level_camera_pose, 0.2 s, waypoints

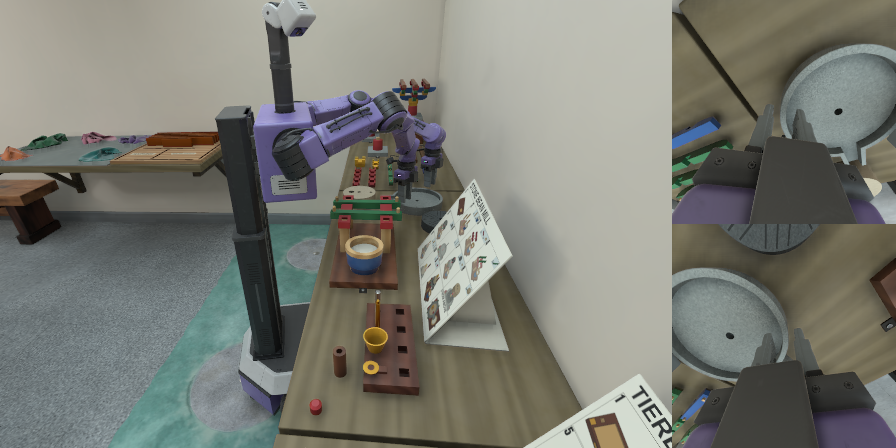R 249 586 1286, 0 100 0, -68 0 -73, 30. L 381 586 1429, 0 100 0, -68 0 -73, 30. Base. Camera 1434, -2 47 88, 100 4 0
R562647572500600500432500427030 L595646607500600500432500427030 B500500500

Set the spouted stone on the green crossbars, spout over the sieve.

R562647571500600500432500426030 L595647607501600500431500427030
